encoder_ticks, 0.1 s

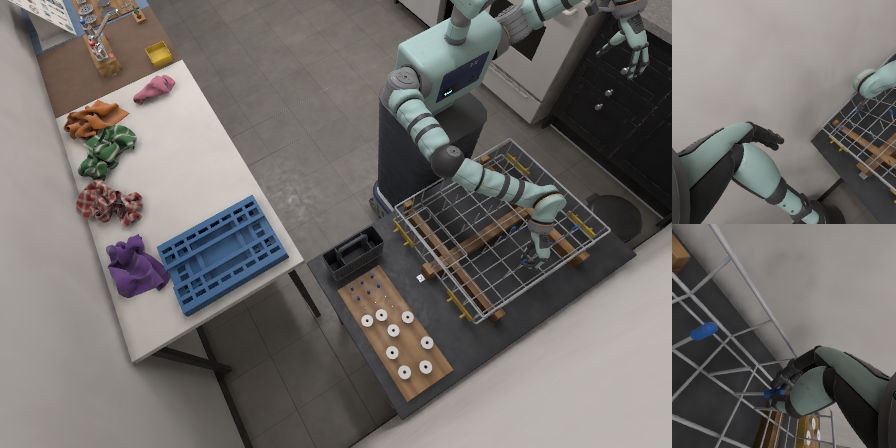R joints 92 33 -86 57 83 -90 85, 674 -196 991, -9 -34 -94, 96 -26 0, 5, tips 12 30 104, 20 47 105, 6 48 105. L joints 140 69 -84 97 140 -111 95, 437 152 1366, 0 0 -100, -100 0 0, 81, tips 13 10 103, 18 -89 104, 3 -90 105. Torso joints 276. Base. Camera 773 -806 2101, -42 16 -89, 52 85 -10
3094,2428,1065,2692,2992,1020,3020,5,12,30,104,20,47,105,6,48,105,3636,2837,1093,3157,3636,787,3123,81,13,10,103,18,-89,104,3,-90,105,276,0,0,2048

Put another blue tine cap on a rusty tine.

3093,2429,1065,2694,2991,1021,3021,9,12,27,104,20,50,105,6,51,105,3636,2837,1093,3157,3636,787,3123,81,13,10,103,18,-89,104,3,-90,105,276,0,0,2048
